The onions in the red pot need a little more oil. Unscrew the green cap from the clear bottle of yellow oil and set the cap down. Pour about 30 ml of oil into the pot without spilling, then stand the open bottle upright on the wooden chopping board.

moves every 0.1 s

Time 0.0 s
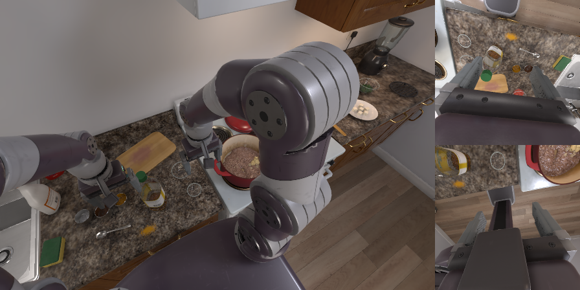C554 R488636332499600501588500547094e521534289 L430637305500600499412500453094e441534253

R500499499 L500499499
R499503501502499501500 L500500501500503500500
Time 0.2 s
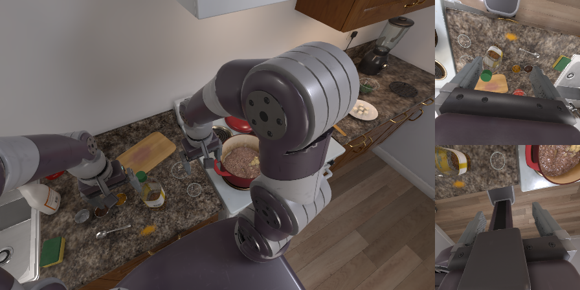C554 R488636332499600501588500548094e521534289 L430636305500600499411500454094e441534253

R497509503505496502500 L501501504500508500497
R494520508509492504500 L501502508500516500500
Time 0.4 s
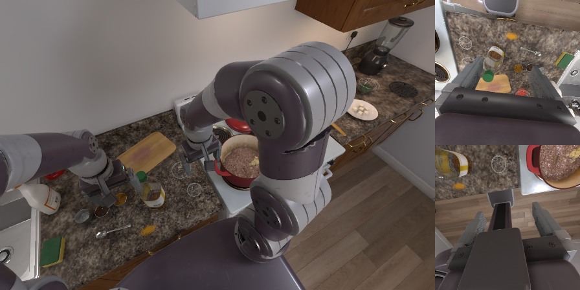C554 R487638333497600505586500551094e520534290 L430637307500600499408500461091e441534254

R489530512513488506500 L501503512500524500497
R485536513515485507500 L501505515501530500500
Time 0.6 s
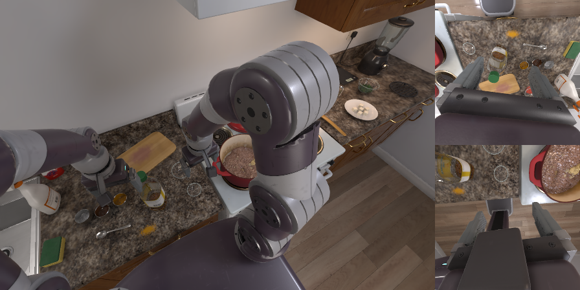C554 R484646336492599515581498558094e518535292 L430638309500600499402500479088e441535256

R481538513516482507500 L500505517501532500500
R479535509514481508500 L500505516500531500500
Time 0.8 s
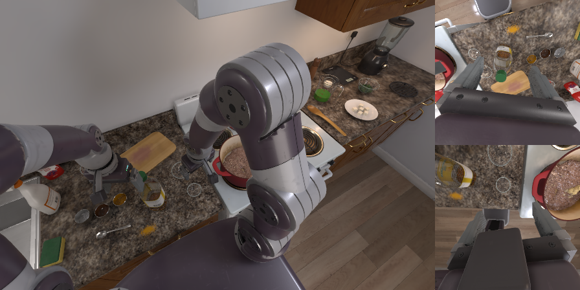C554 R481654339486596524573494568094e513537297 L430639313500600500400500502088e440536259

R478532504511481508500 L501504514500528500500
R480529500509483508500 L502503512501525500495
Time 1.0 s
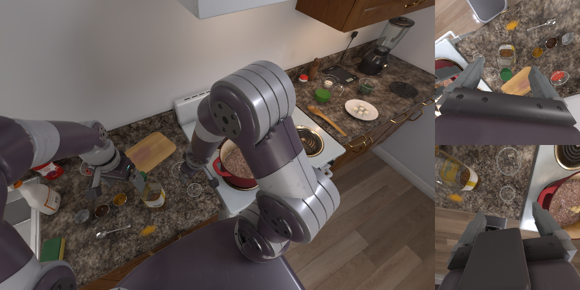C554 R476660340477593528564493577094e512544298 L430640316500600499402500522083e441537262

R478531498508481509500 L502503513501527500500
R474533498507479510500e491536512 L501504515501531500500e499502508
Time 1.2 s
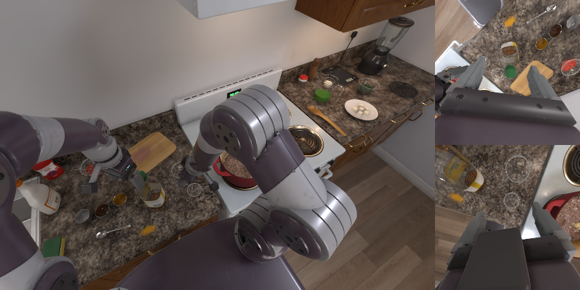C554 R471667340467590529553492585094e512552298 L430641319500600500409500541083e440538266

R470535498506478512500e480532527 L500506517500533500500e499507516
R469535497505478513500e476533535 L500506518500533500495
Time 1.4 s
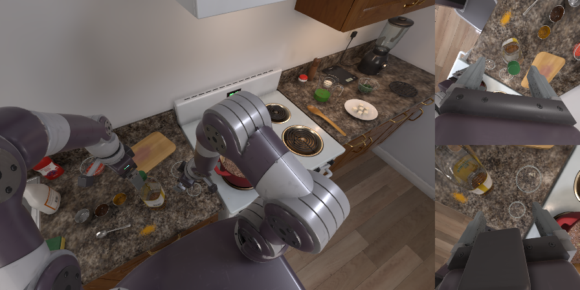C554 R464674340456586526540493591094e508559303 L430642323500600500421500562078e439540269

R468534494503478514500e478537536 L500505519500533500500e500504508
R468533491501478515500e482542534 L501505517501533500500e499507515
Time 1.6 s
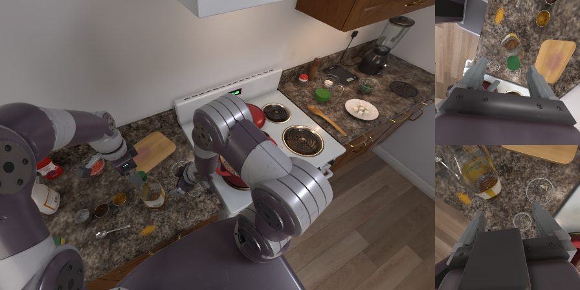C554 R458681338445581520526494596094e504565310 L431643326500600500438500579078e440541271

R470530489499479516500 L501504516500532501500
R473527487498481516500 L502504514500531501497
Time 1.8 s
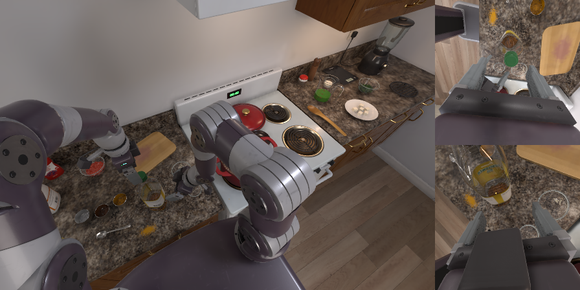C554 R452688336434574510511497599094e500575317 L431645330500600499458501591075e439543275

R479521489498485513500 L501503511501524500500
R486514492498490509500 L501502507501516500500
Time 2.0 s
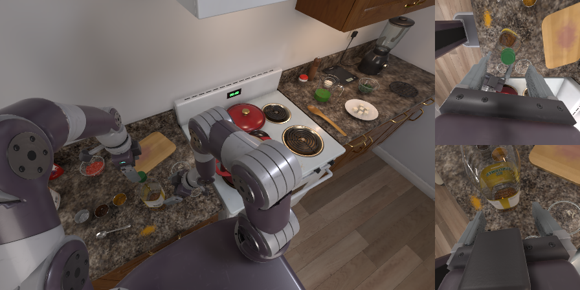C554 R448692334427569502502499600094e498583321 L431645332500600500473500596075e439544277

R493506496499495505500 L500501503500508500500
R498501498
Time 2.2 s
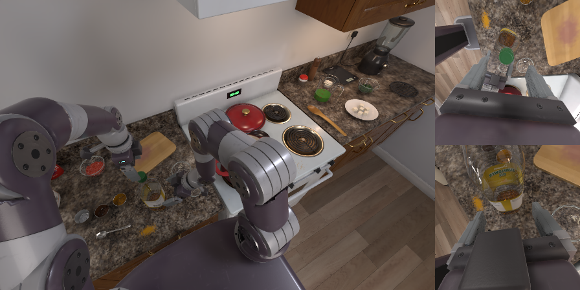C554 R447693333426567499499500600094e497586323 L431646333500600499478501598075e439545278

hold
hold
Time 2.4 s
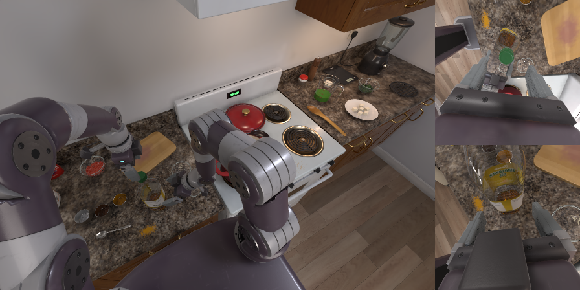C554 R447693333425567499499500600094e497587323 L431646333500600499478500598075e439545278

hold
hold
L500499499
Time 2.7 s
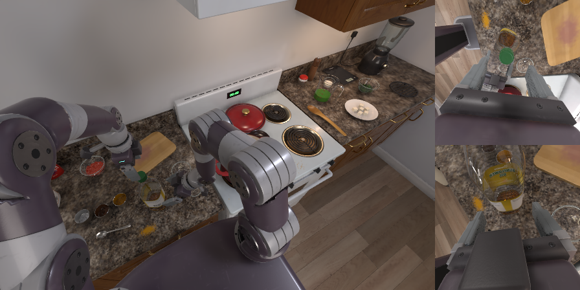C554 R446693333425567499499500600094e497587324 L431646333500600500478500597075e439545278

hold
L501498498
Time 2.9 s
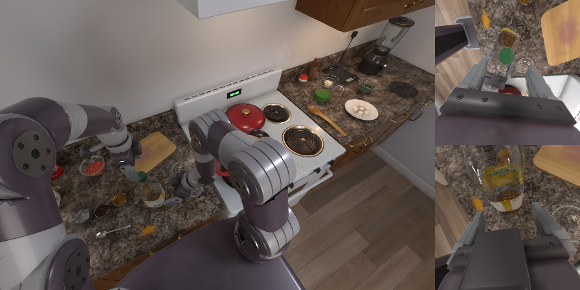C554 R447693333425567499499500600094e497587323 L431646333500600499478500597075e439545278

hold
hold
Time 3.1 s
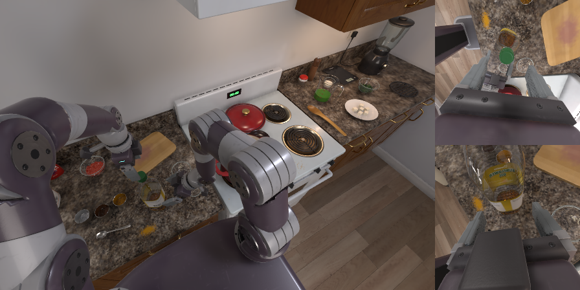C554 R447693333425567499499500600094e497587323 L431645333500600500478500597075e439545278

hold
R494500499500500504500 L500502498501508500497
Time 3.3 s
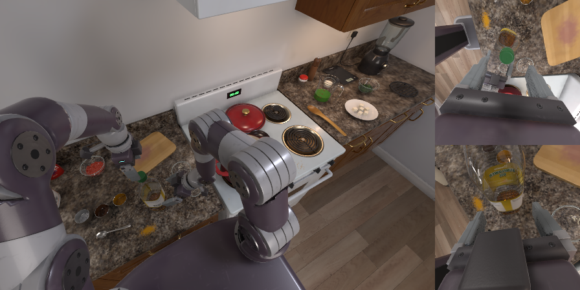C554 R447693333425567499499500600094e497587324 L431645333500600500478500597075e439545278

R488500499500500508500 L499504498501517500500
R482500498500500513500 L499506498501525500496
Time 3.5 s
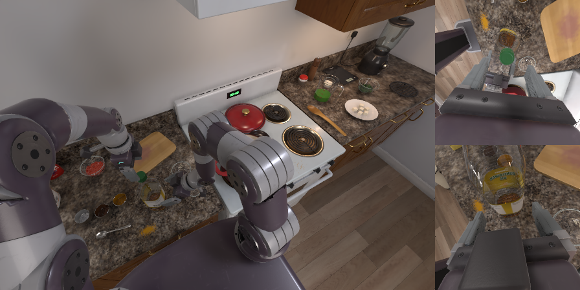C554 R444694333422563499499500600094e496589324 L430646333500600500489500599072e439545278

R479499498500500517500 L499508498500531500500
R478500498500501518500 L499509498500535500496
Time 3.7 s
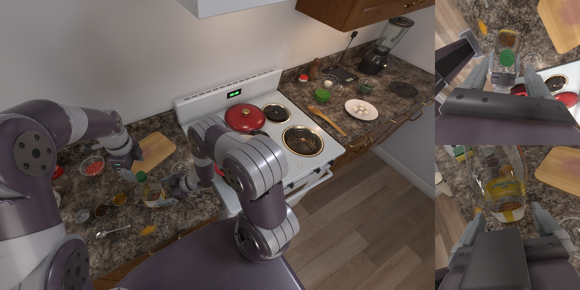C554 R440694333415553499499500600094e495595325 L430648333500600500511500599070e439546279

R478500499500501516500 L499509499500535501500
R479502499500500512500 L499510498501533501496
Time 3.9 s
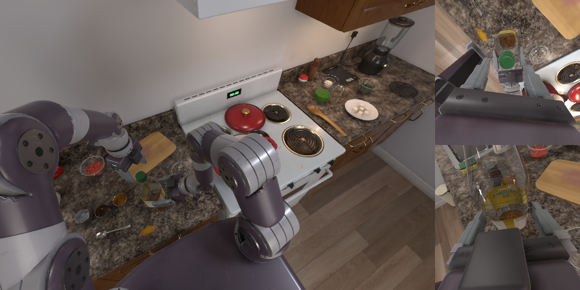C554 R435694333410543500500500600094e494601325 L430650332500600500536500593066e439546279

R480504499500500508500 L500511497501532500500
R484505499500500505500 L500513497500526500500
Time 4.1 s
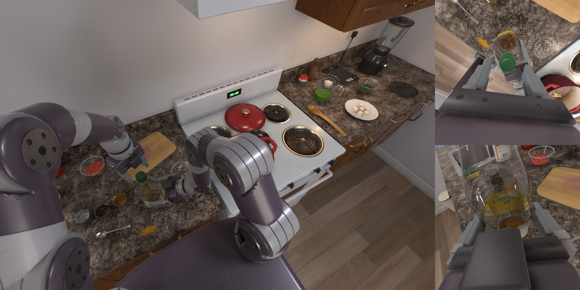C554 R430695333407537499499500600094e492605325 L430653332500600501557499582062e438547280

R488504499500501503500 L500516499500519500500
R494502499 L500516499500514500500
